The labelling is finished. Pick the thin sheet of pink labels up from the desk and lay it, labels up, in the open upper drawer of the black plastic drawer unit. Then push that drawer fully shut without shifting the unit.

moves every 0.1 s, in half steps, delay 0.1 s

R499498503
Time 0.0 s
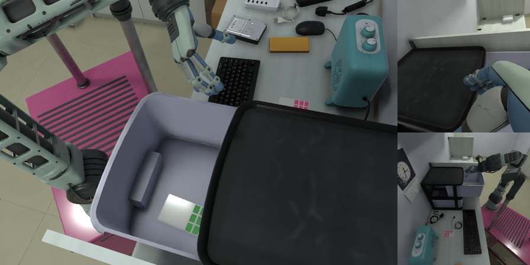C560 R497598341577562485472511405081t513490603i518589604m503590605r489590602l476588586e375590330

Rm500499500
Ri498500500m500484499r500491501l500498501
R500500500i496500500m500463488r500464495l502480506
Ri496500500m501452468r502446473l505455497
Ri497500500m502463463r502455456l506448474
Rm502483472l504466460
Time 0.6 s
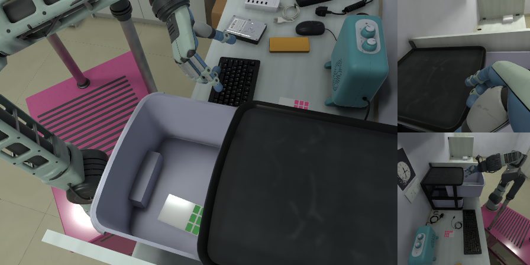C560 R497598341577562485472511405063t513490603i514589604m504541578r491537579l480544584e375590330

Rr501496480l502488467
Rm500499494l500499487
Rm500500496r500501496l500500496
R502494496495498503500r500501496l500501498
R509488488490494506500l500501498
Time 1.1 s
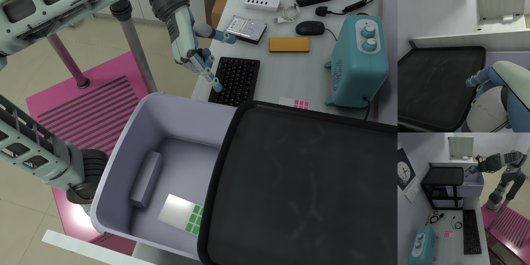C560 R497598341576563485473510404061t513489603i513589604m505537563r492534557l482532551e376590330

R518482480483490510500r500500499
R522478475477488512500
R526478473471484515500
R525478476470482516500
R525478480470480513500
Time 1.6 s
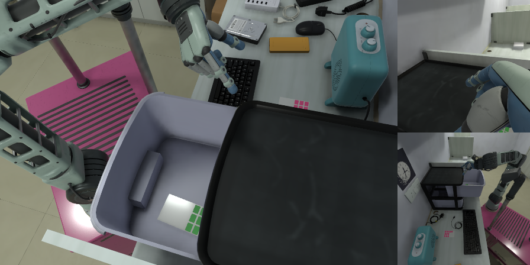C560 R503593334571568480485486402061t513489603i513589604m505537563r492534556l482533550e378590331

R525480483470478513500
R523482488470478513500
R522484494471478510500
R521488497473476509500
R521490499474474511500
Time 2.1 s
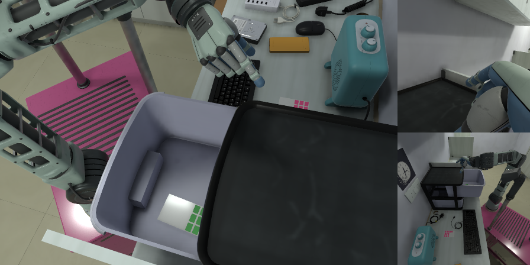C560 R509589330567570476509460409061t513489603i513589604m505537563r492534556l482533550e378590331

R519494505474472511500
R518496510475472508500
R517498513476472507500
R517500518476470507500
R518504522478470506500
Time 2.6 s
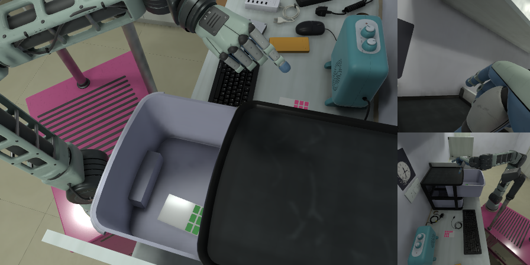C560 R515588333567570477535442426061t513489603i513589604m505537563r492534556l482533550e375590329

R516510527479468508500
R516514530479466508500
R515516533481468507500
R516522539484466508500e498502485
R516528546485466509500
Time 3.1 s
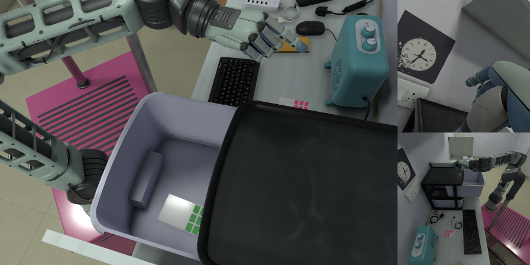C560 R520592341568572485558434452061t513489603i513589604m505537563r492534556l482533550e374591326

R516536551486466508500
R518544557487466510500
R519556563488464512500
R519566568491466512500
R518576573493470511500
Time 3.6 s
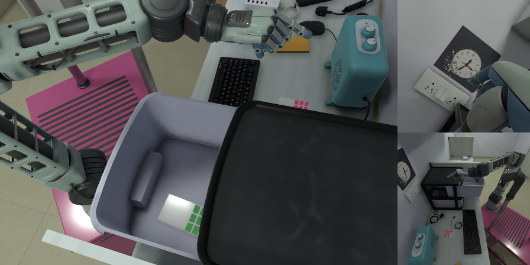C560 R525606357564577497576437482061t513489603i513589604m505537563r492534556l482533550e377590326

R518580573496474512500
R518584566497480514500
R519590563498484515500
R517590560499490514500
R516592558501492513500
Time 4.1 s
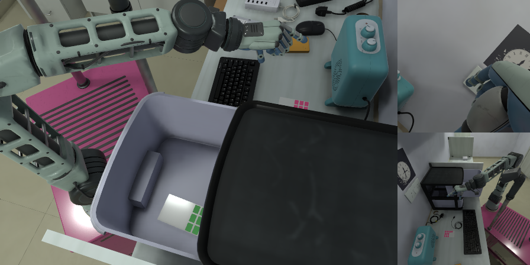C560 R530630375553584505585447498061t513489603i513589604m505537563r492534556l482533550e388589331

R517594553502496515500
R517594548500500516500
R517598544499504514500
R518600543499506514500
R518602538500510516500
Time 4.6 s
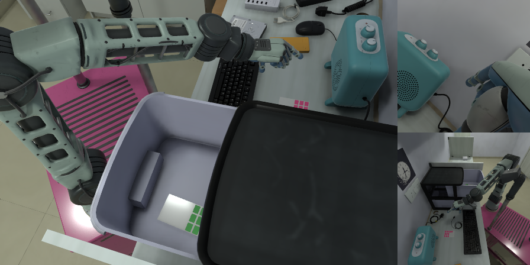C560 R534657388541591505591459497061t513489603i513589604m505537563r492534556l482533550e404590340

R519602535500512516500
R519604533500514516500e572518550
R519602528500516516500
R517596525499518514500
R515582517498518513500
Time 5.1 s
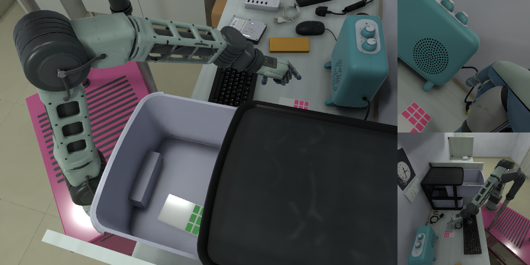C560 R539685396528596501595473483061t513489603i513589604m505537563r492534556l482533550e424595352

R510568513499514510500
R510550508500510507500
R505528504500506504500
hold
hold
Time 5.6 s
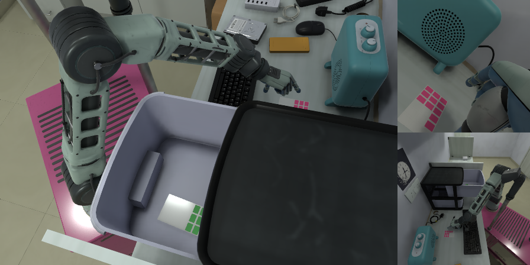C560 R541697398521598498595479476061t513489603i513589604m505537563r492534556l482533550e432599358

R498498501
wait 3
R498496501
hold
hold
R497498499
R500502500498500501500
R510514501499502505500e514508515
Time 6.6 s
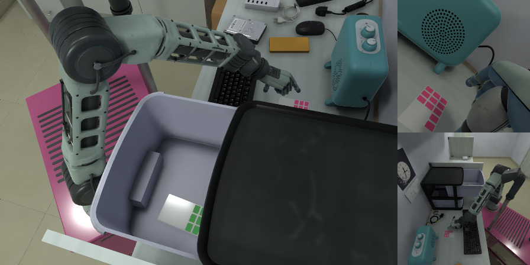C560 R541697398521598498595479476061t513489603i513589604m505537563r492534556l482533550e432599358

R526536501500504512500e534520526
R539556500500504516500e554532533
R550570498502504520500e565540538
R549572501502504520500e565546538
R541560503502504515500e556542532
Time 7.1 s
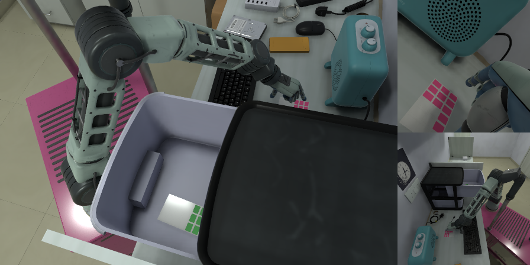C560 R551710398508600499596492472061t513489603i513589604m505537563r492534556l482533550e446607367

R531542500502502508500e539530523
R514520501502500503500e518514510
hold
hold
hold
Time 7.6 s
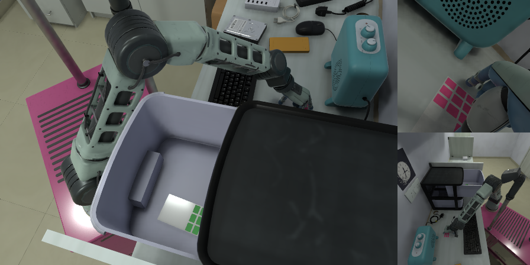C560 R556718398501600500596499471061t513489603i513589604m505537563r492534556l482533550e452612370

R498502501
R498508501
R497510499
R497506499
hold
hold
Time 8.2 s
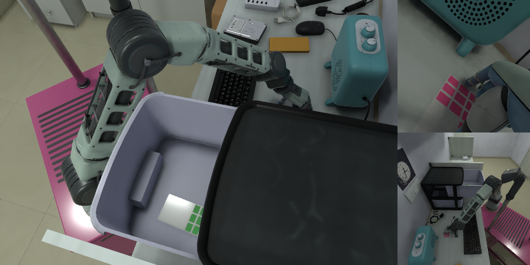C560 R556720398501600500596499471061t513489603i513589604m505537563r492534556l482533550e452612370

R500502500
hold
R497502499
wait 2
R498502501t500505501i500496501
R498504501
Ri500494501
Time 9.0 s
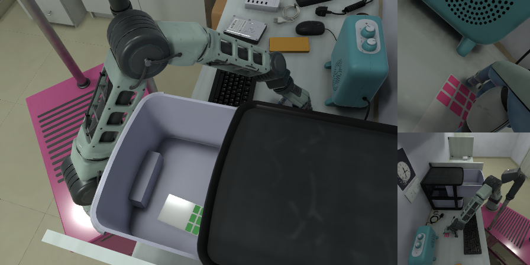C560 R556721398501600500596499471061t513489603i513588604m505537563r492534556l482533550e453613370

Rt500510501i500491501
Rt500511502
Ri500491501
Rt500510501i500492501
Ri500492501
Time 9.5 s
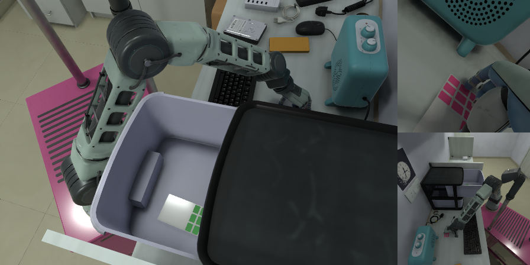C560 R556720398501600500596499471054t512493603i513582605m505537563r492534556l482533550e452612370

Ri500492501
Rt500508501i500493501
Rt500508501
Ri500494500
hold
